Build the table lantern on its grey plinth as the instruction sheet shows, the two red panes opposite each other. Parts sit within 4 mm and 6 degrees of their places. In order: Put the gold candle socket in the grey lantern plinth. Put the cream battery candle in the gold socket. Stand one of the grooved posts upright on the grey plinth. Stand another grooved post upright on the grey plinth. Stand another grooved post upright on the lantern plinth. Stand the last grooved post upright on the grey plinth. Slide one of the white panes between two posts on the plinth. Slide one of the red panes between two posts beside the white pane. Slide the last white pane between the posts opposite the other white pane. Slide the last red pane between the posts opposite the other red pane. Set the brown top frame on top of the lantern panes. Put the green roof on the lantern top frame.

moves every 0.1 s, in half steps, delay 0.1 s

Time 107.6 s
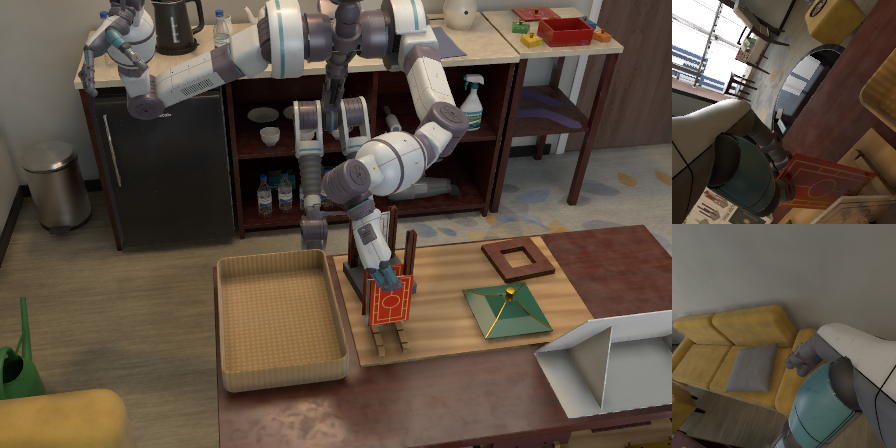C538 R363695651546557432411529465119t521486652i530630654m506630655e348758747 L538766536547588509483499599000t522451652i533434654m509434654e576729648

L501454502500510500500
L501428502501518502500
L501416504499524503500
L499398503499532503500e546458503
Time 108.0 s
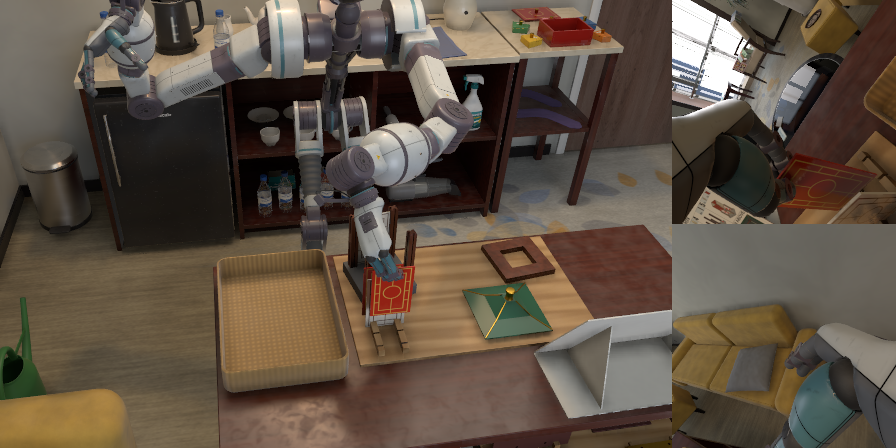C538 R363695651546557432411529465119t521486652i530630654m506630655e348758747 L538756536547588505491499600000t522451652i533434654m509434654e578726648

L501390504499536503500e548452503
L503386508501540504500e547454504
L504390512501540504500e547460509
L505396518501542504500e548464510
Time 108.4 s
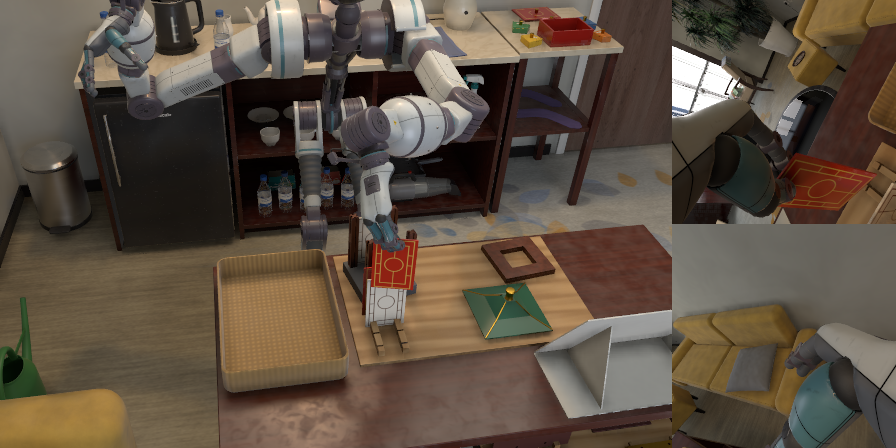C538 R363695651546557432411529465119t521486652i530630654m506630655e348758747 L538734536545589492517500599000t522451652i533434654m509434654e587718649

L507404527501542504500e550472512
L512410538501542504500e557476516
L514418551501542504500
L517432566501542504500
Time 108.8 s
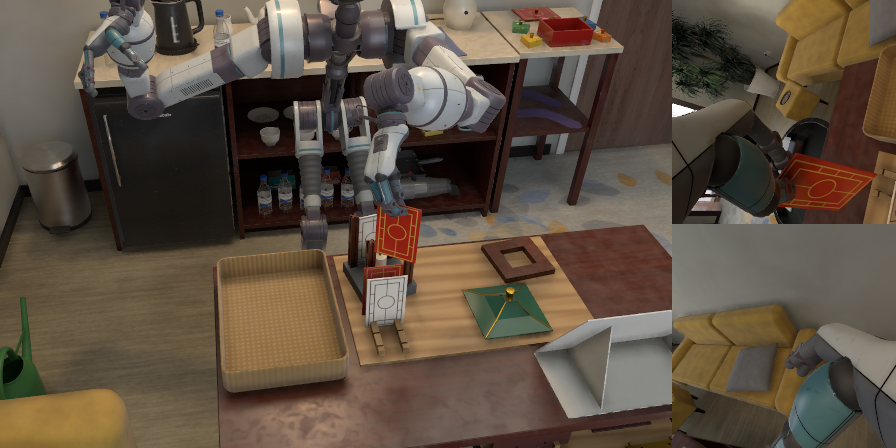C538 R363695651546557432411529465119t521486652i530630654m506630655e348758747 L539715542539590479545501589000t522451652i533434654m509434654e598712651

L518446580501542504500
L521466590501542504500t502478491
L523480596502540503500
L524496602503540505500
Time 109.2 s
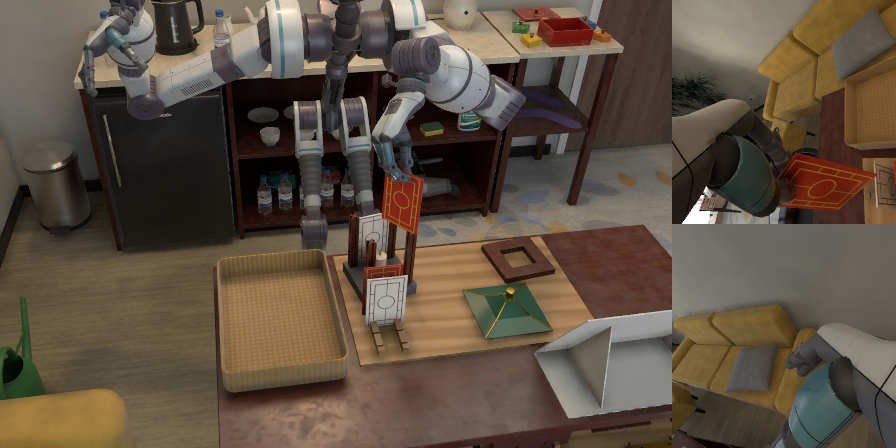C538 R363695651546557432411529465119t521486652i530630654m506630655e348758747 L542705558529590468569504572000t522451652i533434654m509434654e612713657

L524506605503542505500e576538547
L525522607503540505500
L524532602502538503500
L518546582504532502500
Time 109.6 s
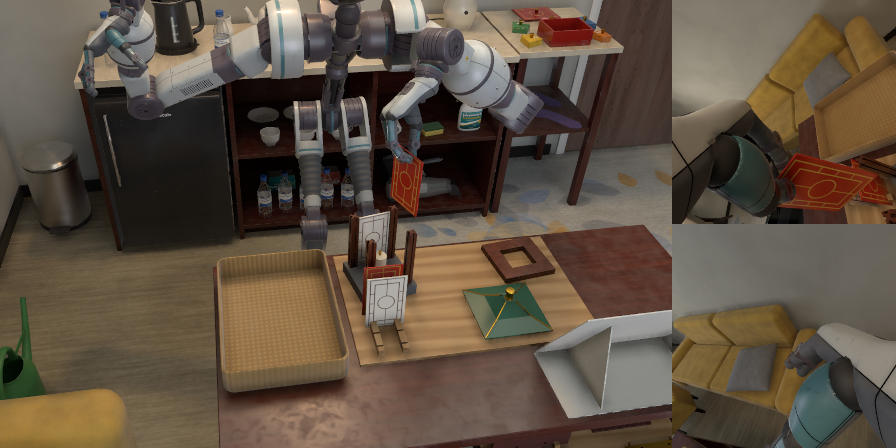C538 R363695651546557432411529465119t521486652i530630654m506630655e348758747 L546706578517591461586506551000t522451652i533434654m509434654e628721667

L514554559504526502500
L508556533504518502500
L504548517504512502500
L501534504503508501500
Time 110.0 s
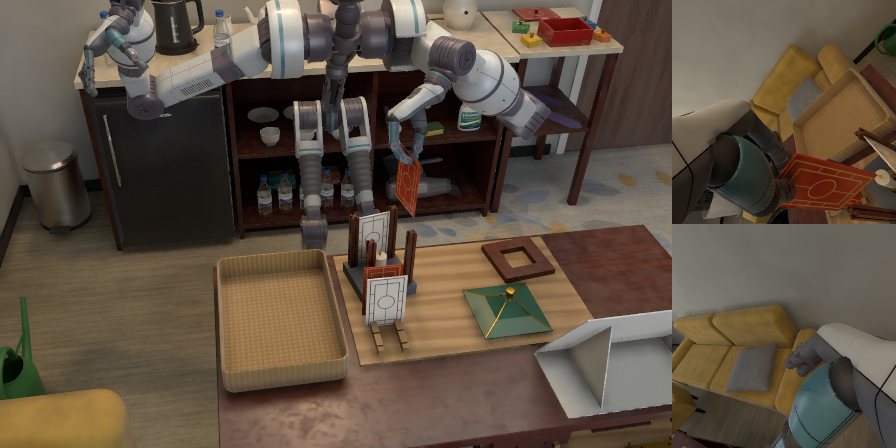C538 R363695651546557432411529465119t521486652i530630654m506630655e348758747 L548716589509591459593507536000t522451652i533434654m509434654e637731675

L498524501
L500518500
L500514500
L500512500
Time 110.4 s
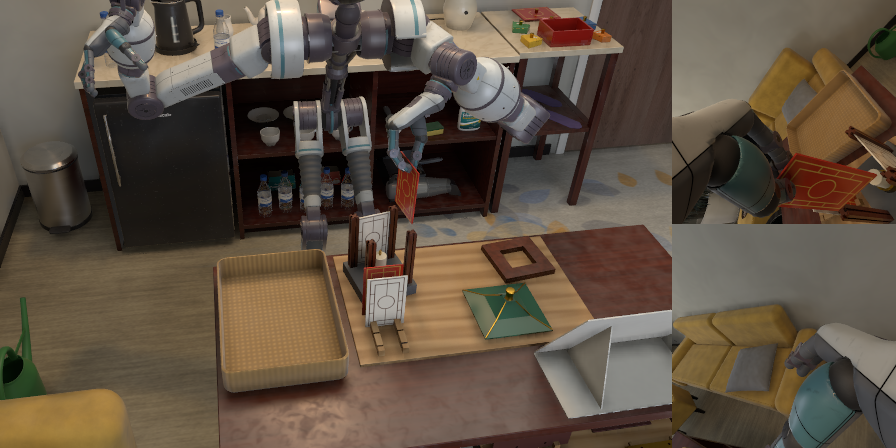C538 R363695651546557432411529465119t521486652i530630654m506630655e348758747 L548721590508591460594506533000t522451652i533434654m509434654e638735677

L500512500
hold
L500504500
hold
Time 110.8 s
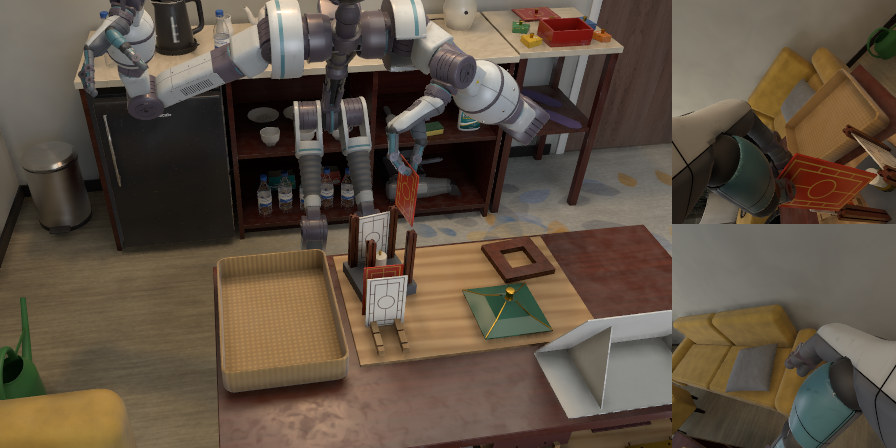C538 R363695651546557432411529465119t521486652i530630654m506630655e348758747 L548723590508591460594506533000t522451652i533434654m509434654e638736677

hold
L498506501501502502500
L497512499
L497516499
L500514500
L502510499
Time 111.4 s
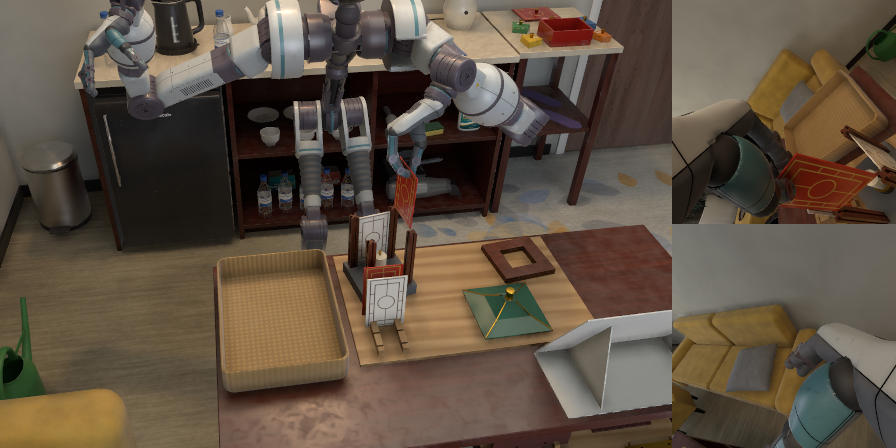C538 R363695651546557432411529465119t521486652i530630654m506630655e348758747 L548724589507592461594507532000t522451652i533434654m509434654e638737678

L504508495
L502508496t501478491
L500512500499502498500
L496514508496502498500
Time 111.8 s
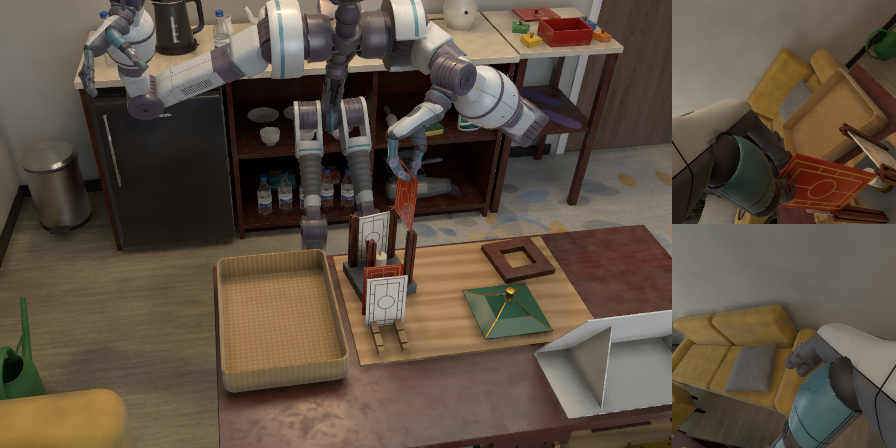C538 R363695651546557432411529465119t521486652i530630654m506630655e348758747 L548726589507592461594507533000t521451652i533434654m509434654e638739678

L495514513492500498500
L496508512
hold
hold
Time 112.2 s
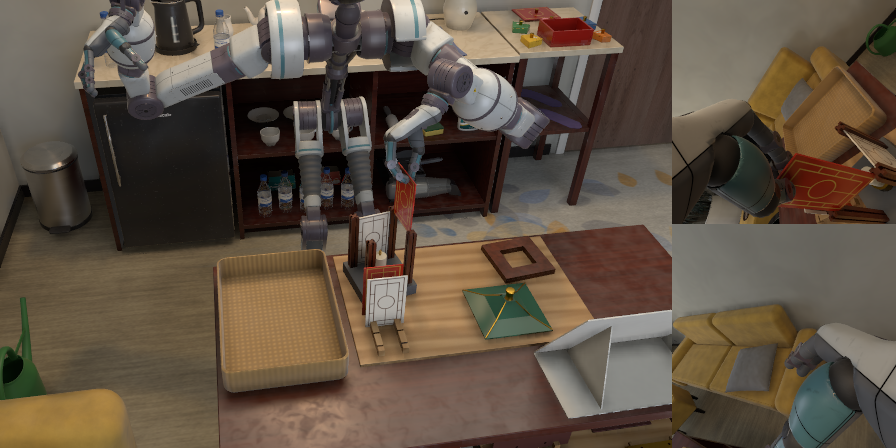C538 R363695651546557432411529465119t521486652i530630654m506630655e348758747 L547729591508590457594507532000t521451652i533434654m509434654e639741680

hold
L498518504499500498500t501480493i498510496m498509495
L497538507496500498500t500484494i499508496m499508496
L497558507496500498500t500486495i499507497m499507497
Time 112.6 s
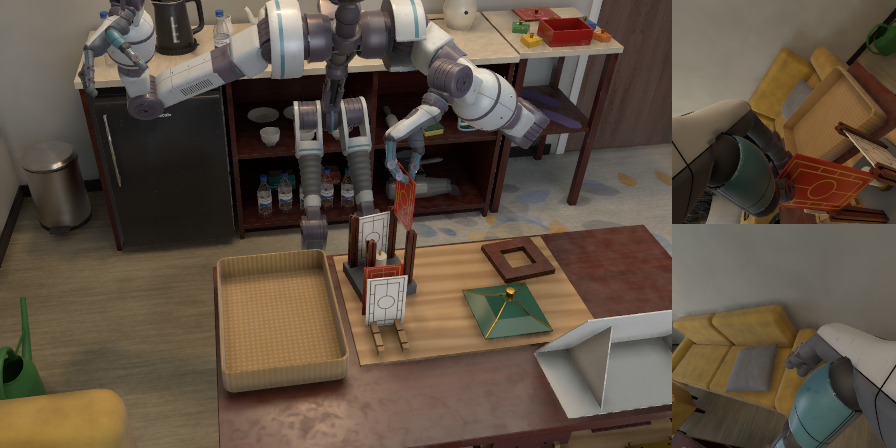C538 R363695651546557432411529465119t521486652i530630654m506630655e348758747 L547730591508590457595507532000t521451652i533434654m509434654e639741681

L499562503t500487496i499506498m500506497
L501568502t500489496i498505498e511532526
L502568499m499505497e511530526
L500570500t500490496i499505498
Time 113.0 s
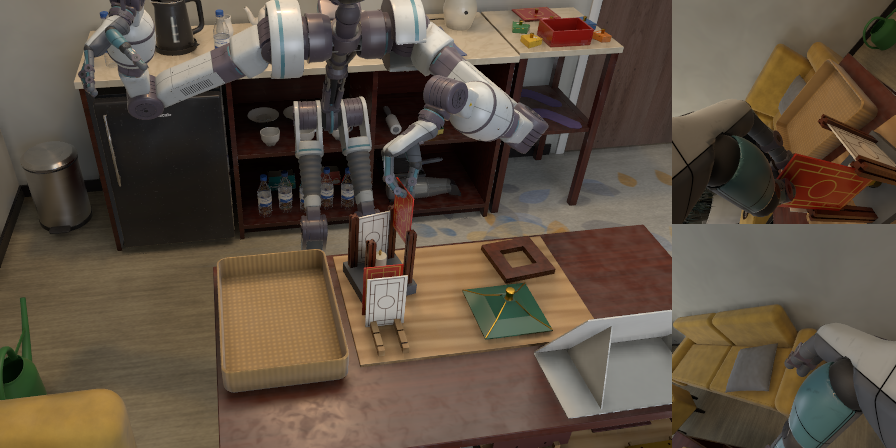C538 R363695651546557432411529465119t521486652i530630654m506630655e348758747 L547742592509589455595507532000t521452653i534433654m509433654e641748685

L500570500t500490497
L500568500t500491497m500505498
L500566500
L500558500
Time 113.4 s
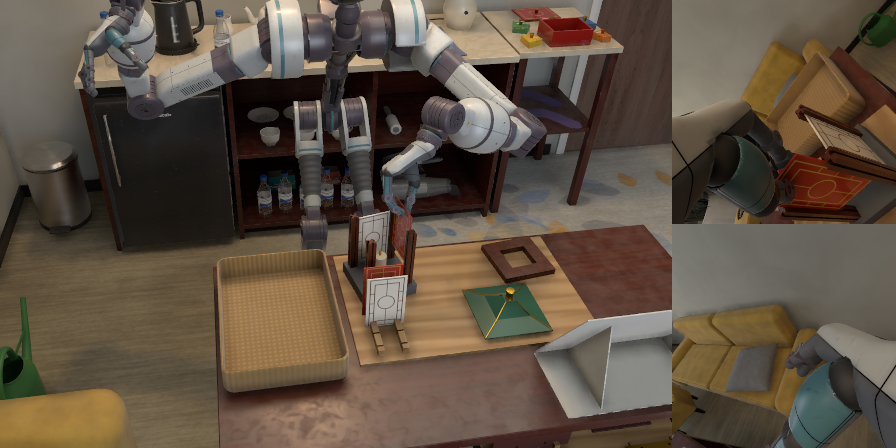C538 R363695651546557432411529465119t521486652i530630654m506630655e348758747 L547756592509589455595506532000t521452652i534433654m508433654e642755690

L500548500
L500536500i499504499
L500526500
L500514500
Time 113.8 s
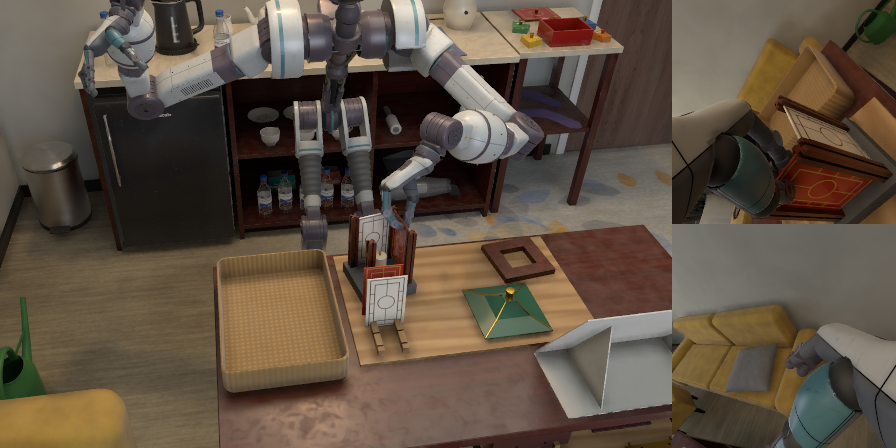C538 R363695651546557432411529465119t521486652i530630654m506630655e348758747 L547766592509589455595507532000t521452652i534433654m509433654e642760693

hold
L500504500
L500504500500500500500
hold
Lt500496499i499502499m500502499
L500502500t501500500i500501500m500501500
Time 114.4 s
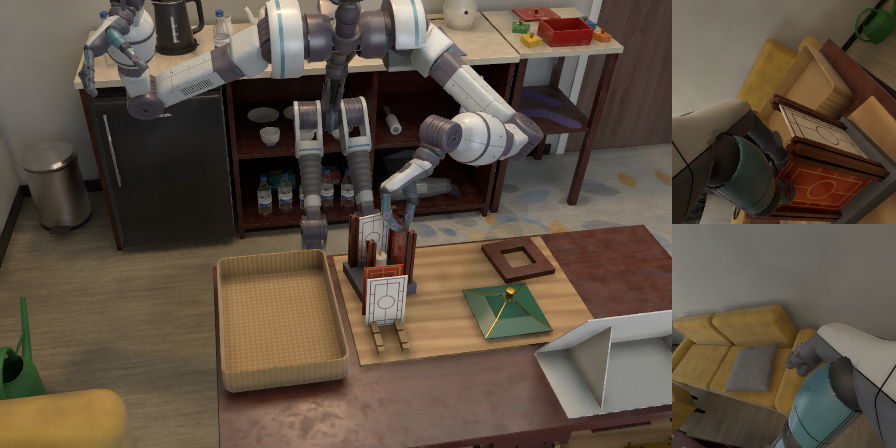C538 R363695651546557432411529465119t521486652i530630654m506630655e348758747 L547767592509589455595507532000t521452652i534433655m509433654e642760694

Lt500501500i500499500m500499500
L502500499
L502498499t500500499i500499500m500499500
L500494500t500501500i500498500m500498500
L500480500500498500500t500505500i500495500m500494500
L499458498501496502500t501506501i500494500m500494500
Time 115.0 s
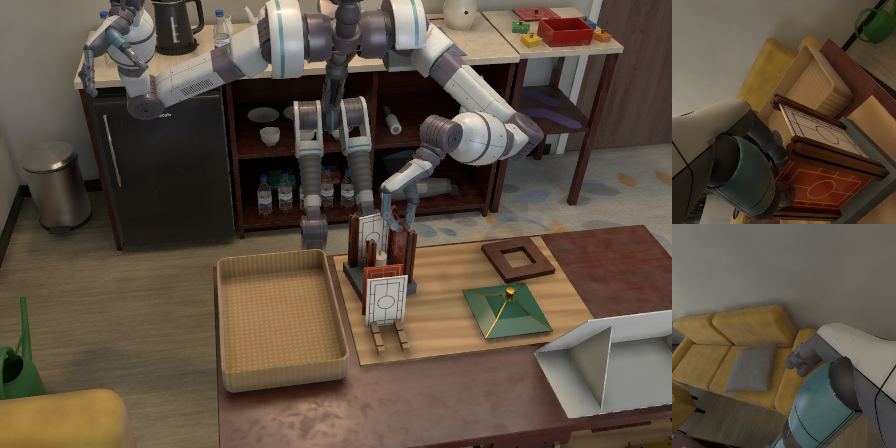C538 R363695651546557432411529465119t521486652i530630654m506630655e348758747 L547767592509589455595507532003t520454652i534431655m509431654e642760694

L500442493506492508500t501504501
L498438487512484518500t501501500
L497446475515476526500
L494456463517474527500
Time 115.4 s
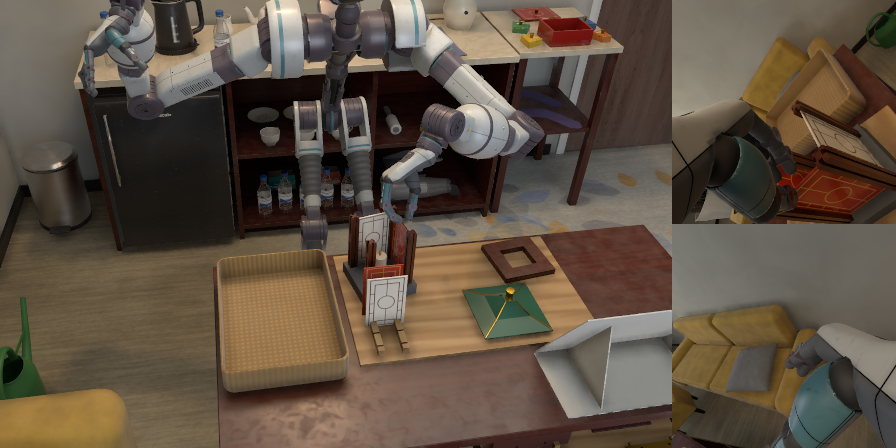C538 R363695651546557432411529465119t521486652i530630654m506630655e348758747 L547757591506591459592511538014t521459653i534426655m509425654e641757690

L495468455517474527500
L494478453517474527500
L494486453517474527500
L494490453517474527500
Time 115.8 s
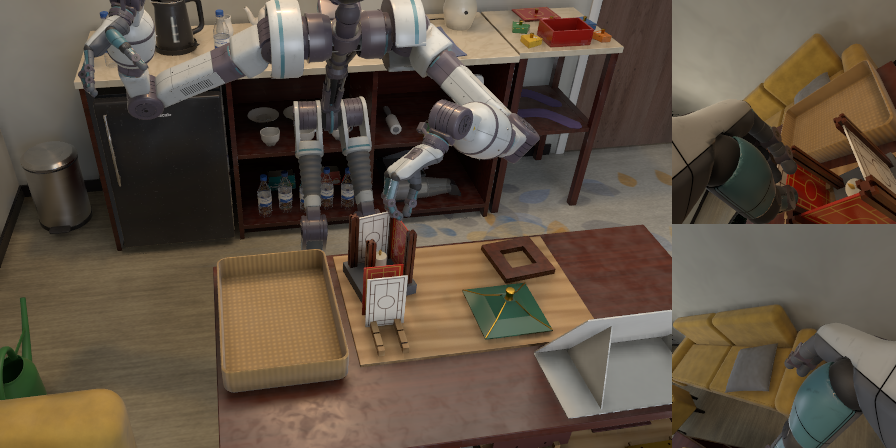C538 R363695651546557432411529465119t521486652i530630654m506630655e348758747 L545750583495595471580521556013t522459653i534425655m509425654e636757685

L495492455517474527500e476504483
L494496456517474527500
L495498457517474527500
L495502457517474527500
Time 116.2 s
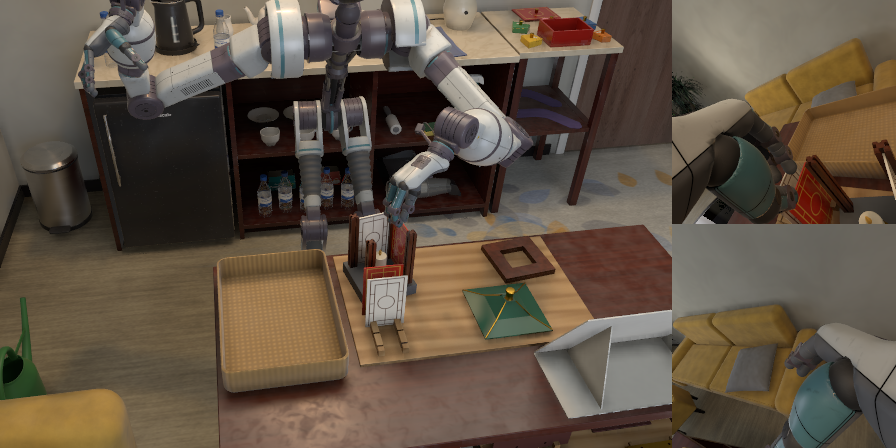C538 R363695651546557432411529465119t521486652i530630654m506630655e348758747 L544748574481596481564527572013t522459653i534425655m509425654e630758681

L497502456517472527500
L495502457517472527500
L493504458515474526500
L496506459515474526500
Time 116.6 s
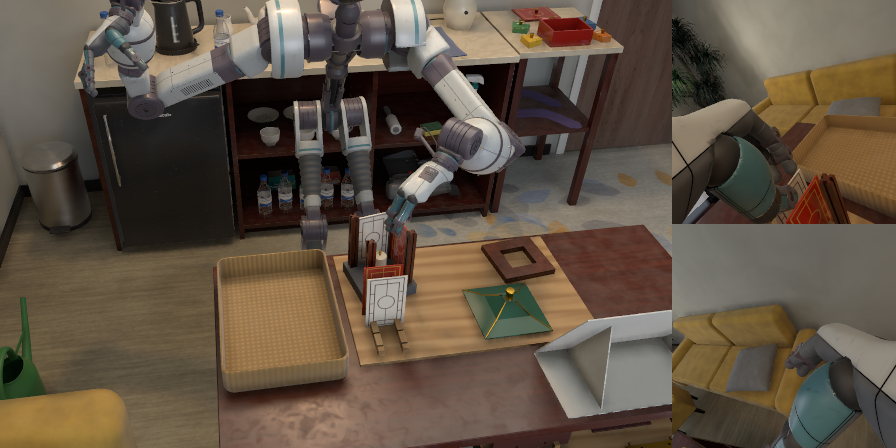C538 R363695651546557432411529465119t521486652i530630654m506630655e348758747 L542749566465593488544527586013t522459653i534425655m509425654e625761678

L496510459517474527500
L496514459517472527500
L495518457517472527500
L494522460518474526500
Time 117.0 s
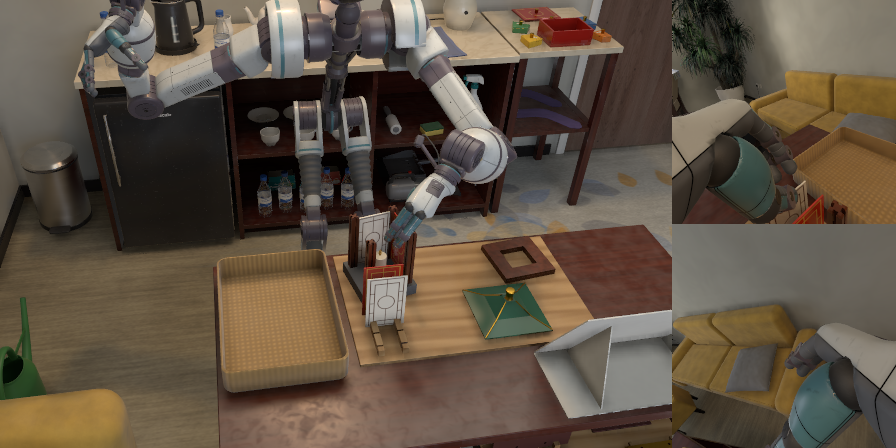C538 R363695651546557432411529465119t521486652i530630654m506630655e348758747 L540750558450586491522522595013t522459653i534425655m509425654e619764676

L494528463515474526500
L495534465515474526500
L497546471515474526500
L498552480515474526500
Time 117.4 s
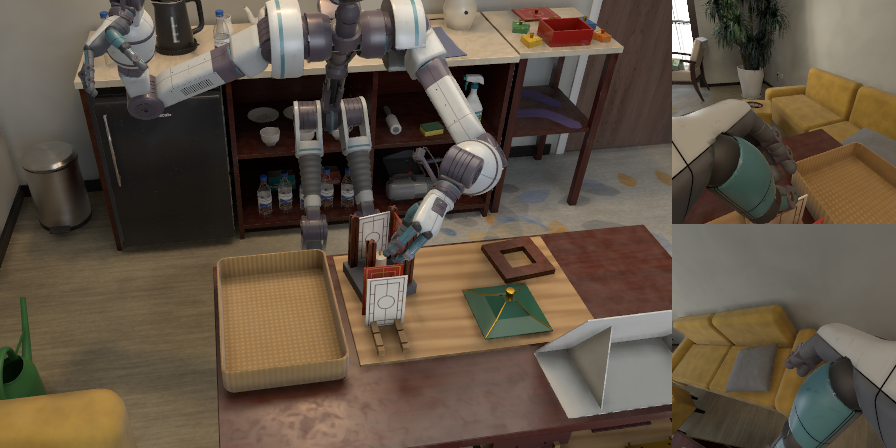C538 R363695651546557432411529465119t521486652i530630654m506630655e348758747 L539755550436577491501512599013t522459653i534425655m509425654e612768676

L501552487513478523500e488536518
L499546496511482516500
L502530499507488510500
L498516501503494505500
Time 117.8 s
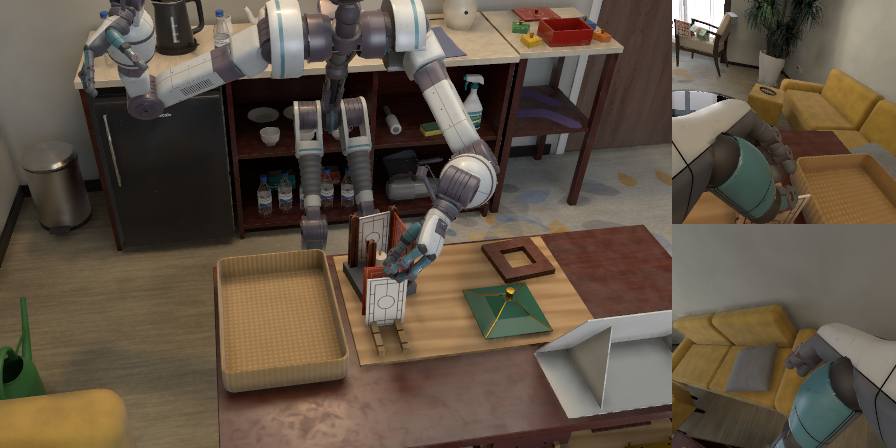C538 R363695651546557432411529465119t521486652i530630654m506630655e348758747 L538765546427567488485501599013t522459653i534425655m509425654e609775678

hold
hold
hold
hold
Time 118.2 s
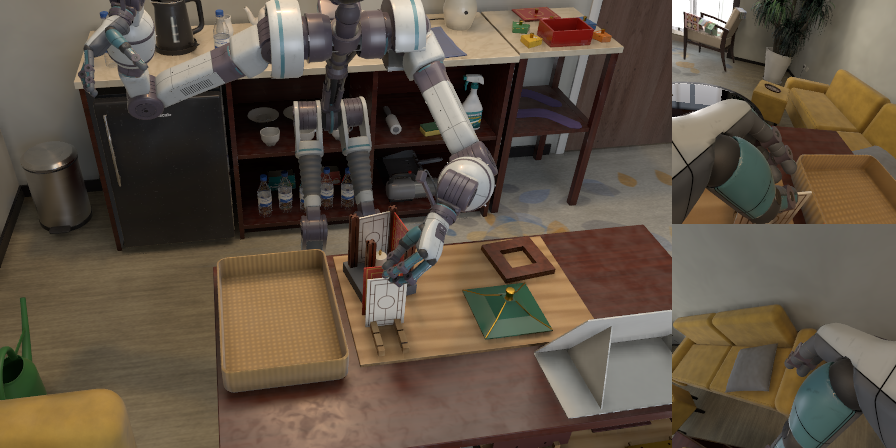C538 R363695651546557432411529465119t521486652i530630654m506630655e348758747 L538767547425565487482499598013t522459653i534425655m509425654e609777679

hold
L501498502
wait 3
L502522499
L502542499
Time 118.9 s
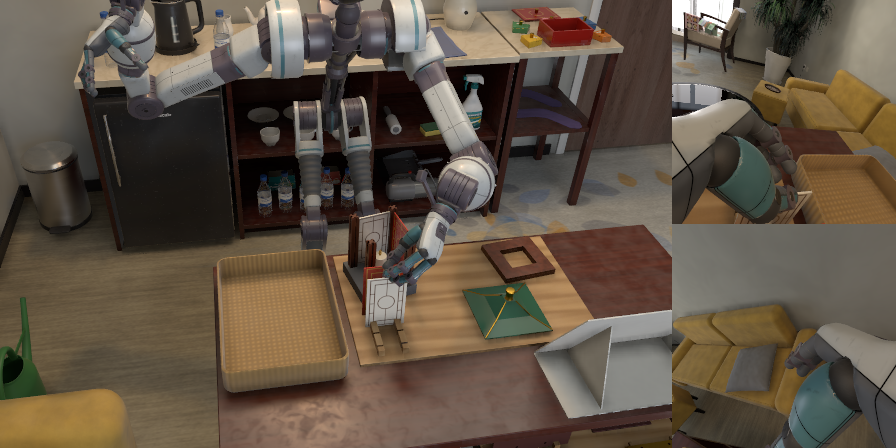C538 R363695651546557432411529465119t521486652i530630654m506630655e348758747 L538766547425565487482499598013t522459653i534425655m509425654e609777679

L500554500
L500544500
L500528500
hold
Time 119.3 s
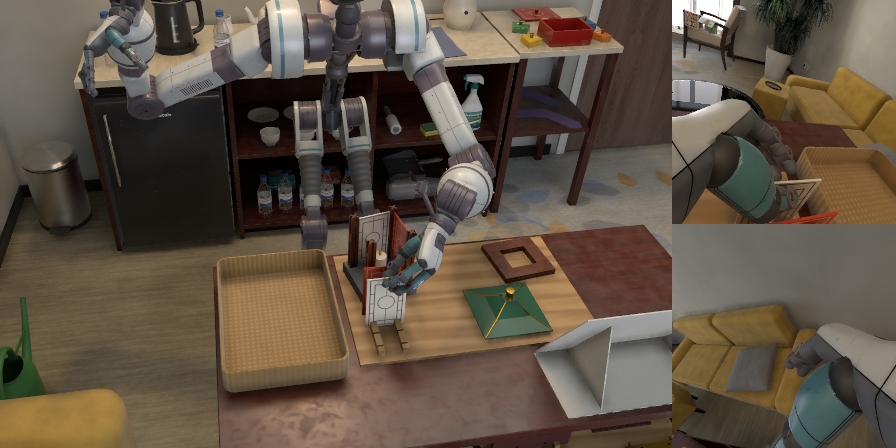C538 R363695651546557432411529465119t521486652i530630654m506630655e348758747 L538775547425565487483499598013t522459653i534425655m509425654e608780682

hold
Li500502500m500501500
Lt500496501i500506500m500505500
hold
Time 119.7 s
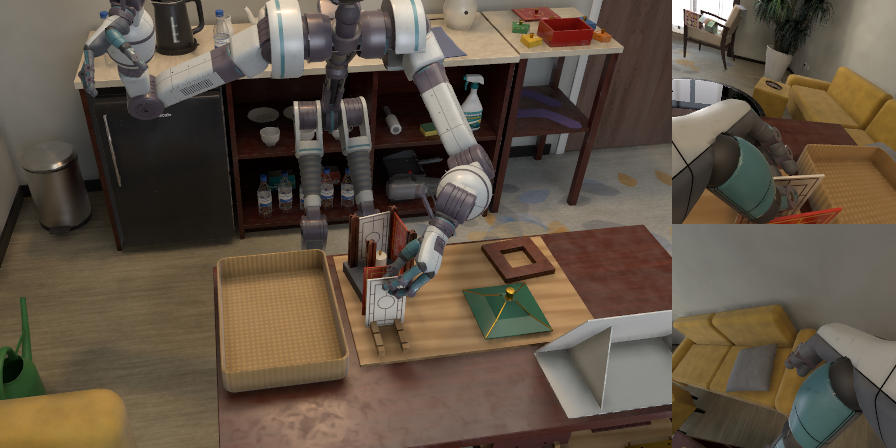C538 R363695651546557432411529465119t521486652i530630654m506630655e348758747 L538776547425565487482499598012t522459653i534426655m509426654e608781682

Lt500496500i500506500m500505500
Lt500494500i500506500m500505500
Lm500505500
L500496500t500499499i499502499m500500499
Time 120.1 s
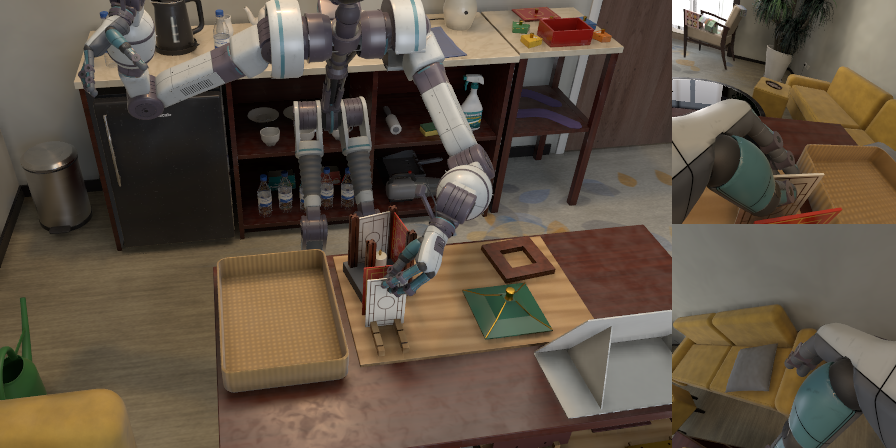C538 R363695651546557432411529465119t521486652i530630654m506630655e348758747 L539776547425565487482499598001t522454654i534433655m509432655e608781682

L500480500t501490496i498506497m500503497
L500460500t502480492i497510495m499508495
L500448500t503475490i497512495m499511495
L501454502i497512495
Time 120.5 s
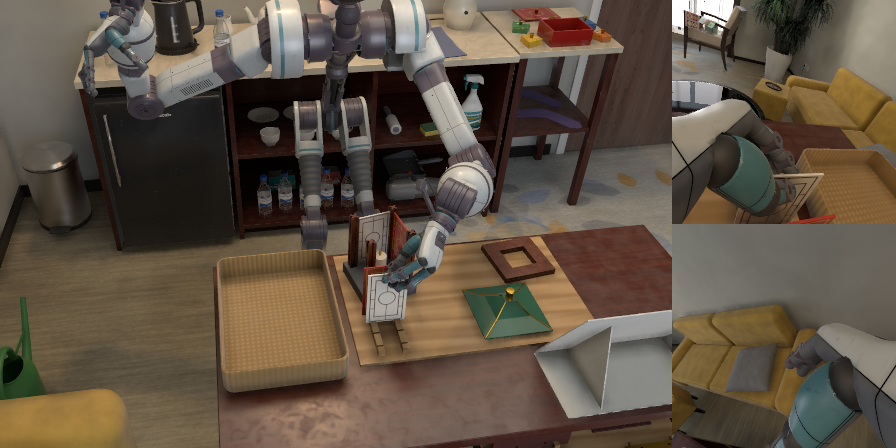C538 R363695651546557432411529465119t521486652i530630654m506630655e348758747 L539771547425565487482499598000t521452653i534435654m509434653e608779681

L500470500i497512495
L500488500
hold
hold
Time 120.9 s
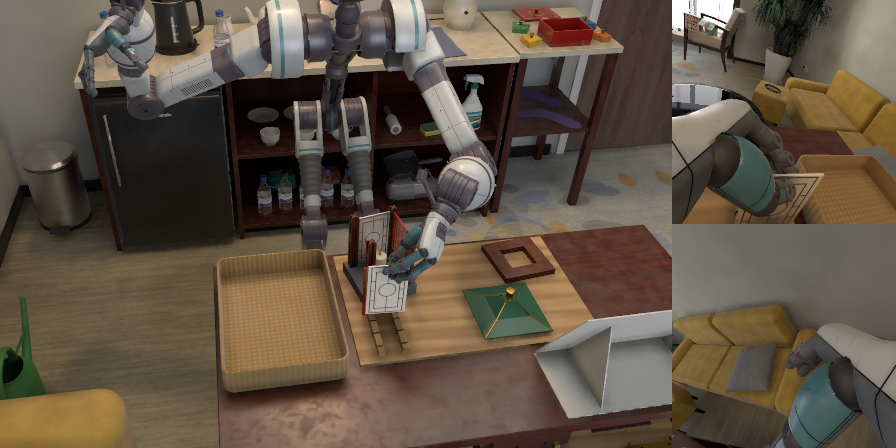C538 R363695651546557432411529465119t521486652i530630654m506630655e348758747 L538766547426566487482499598000t521452653i533435654m510434653e608777679

hold
L500482500
L500464500499498503500
L501440502499496503500
L501432504498492501500
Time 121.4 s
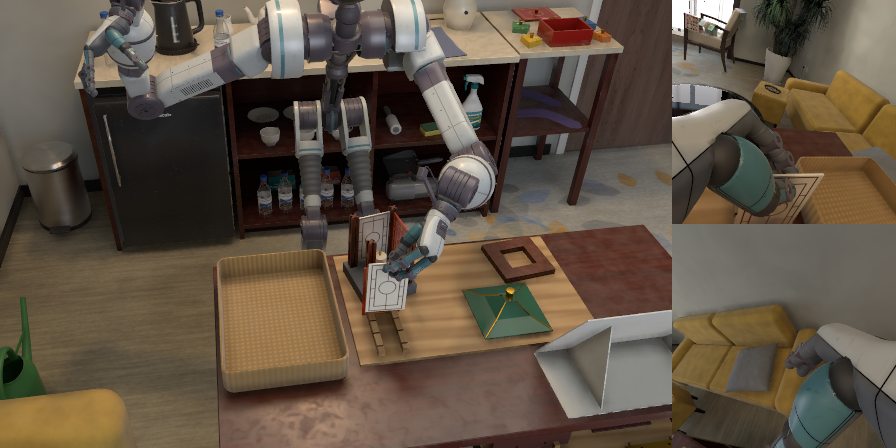C538 R363695651546557432411529465119t521486652i530630654m506630655e348758747 L538763547425565487482499598000t521452653i533435654m510434653e608776679

L501412509498490501500e510470483
L500404514501488502500e513466484
L504396524499488503500
L506396533499488503500
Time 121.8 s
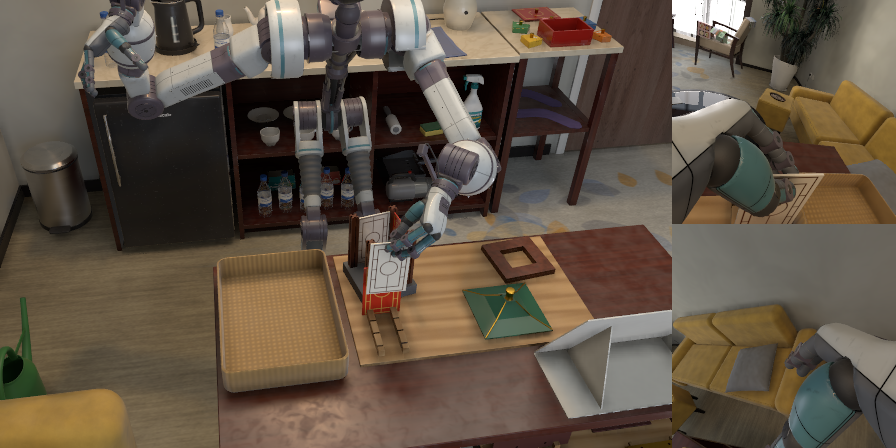C538 R363695651546557432411529465119t521486652i530630654m506630655e348758747 L539747548425564482476499597000t521452653i533435654m510434653e610771676

L507402546499486503500
L509408559499486503500
L512428570498488501500
L514446573498490501500
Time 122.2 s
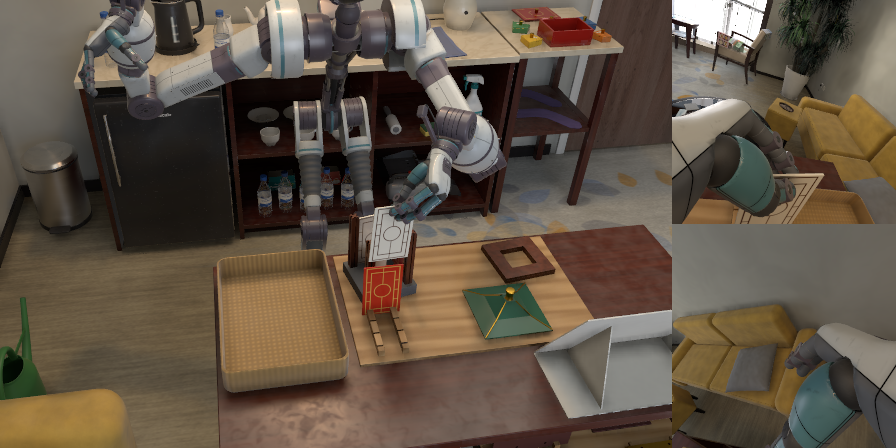C538 R363695651546557432411529465119t521486652i530630654m506630655e348758747 L540727556426562474466499594000t521452653i533435654m510434653e613766675

L511466568501492502500
L509480559501494502500e525506519
L506498544
L507512532500498500500
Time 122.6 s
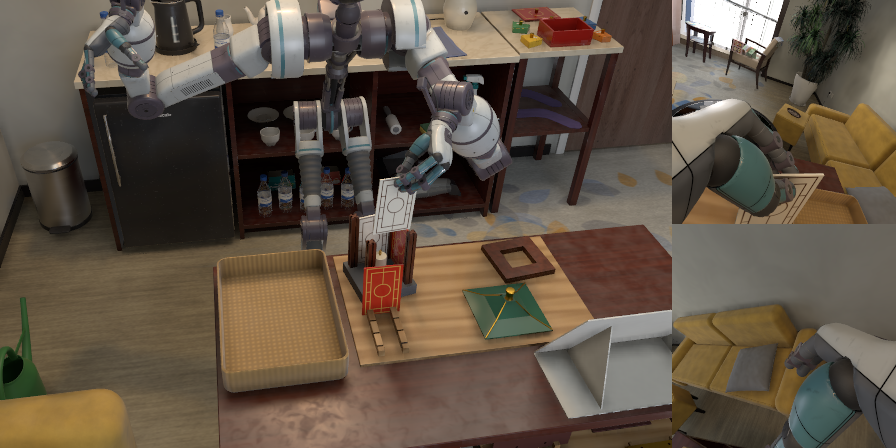C538 R363695651546557432411529465119t521486652i530630654m506630655e348758747 L543718570428561468460500592000t521452653i533435654m510434653e618767678

L504518517
L502518506
L498516501
L498514501
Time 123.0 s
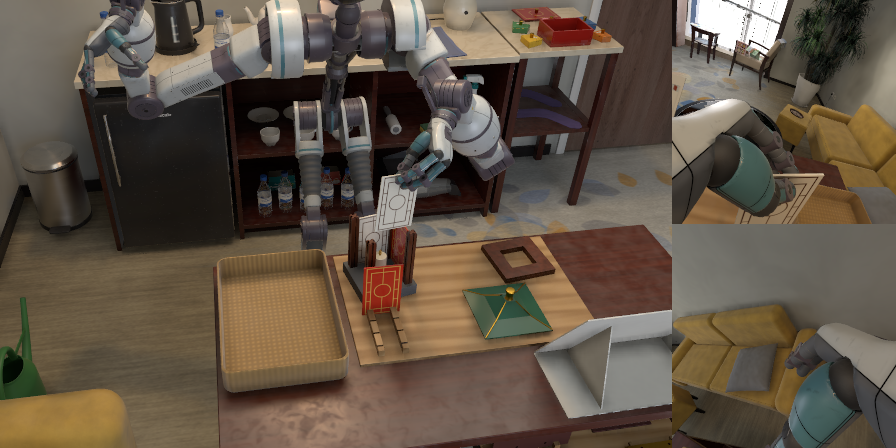C538 R363695651546557432411529465119t521486652i530630654m506630655e348758747 L544721574428561467459500591000t521452653i533435654m510434653e620770681

L500512500
L500510500
hold
L500502500
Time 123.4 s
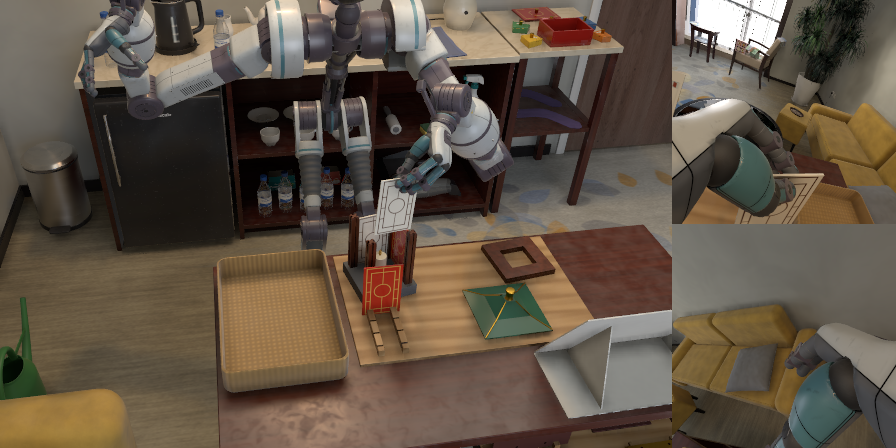C538 R363695651546557432411529465119t521486652i530630654m506630655e348758747 L543723574428561468459500591000t521452653i533435654m510434653e620771682

hold
hold
L500508500
L498514501501500502500
L498518501
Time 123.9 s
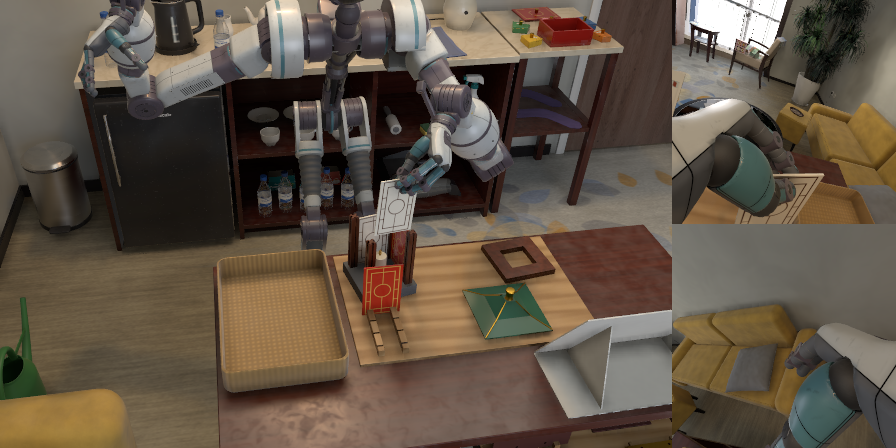C538 R363695651546557432411529465119t521486652i530630654m506630655e348758747 L543724574428561468459500591000t521452653i533435654m510434653e620772683

L500514500
L503510501
L507508503
L504508502
